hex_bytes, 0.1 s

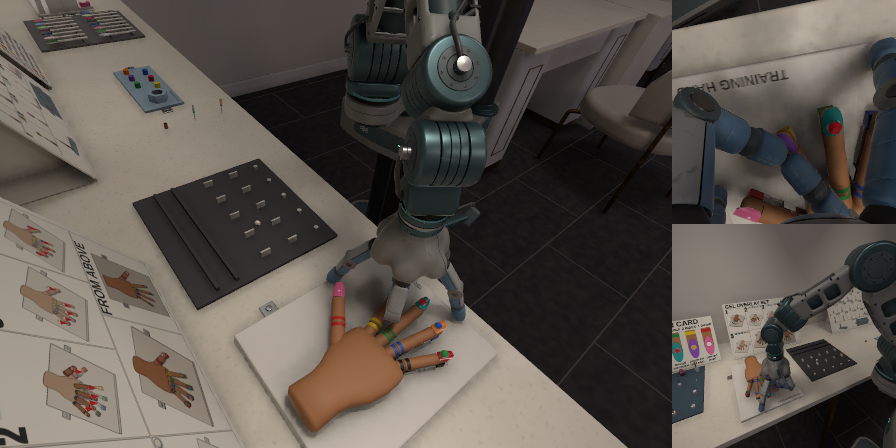R 133 483 340, 0 100 0, -28 0 -96, 2, tips 0 -10 127, 99 0 155, 0 11 128, -99 0 155. Base. Camera 510, 6 70 71, 100 -9 0

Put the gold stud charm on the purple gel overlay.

800800824800800800FFF800800800800800800800800800800800800800800800
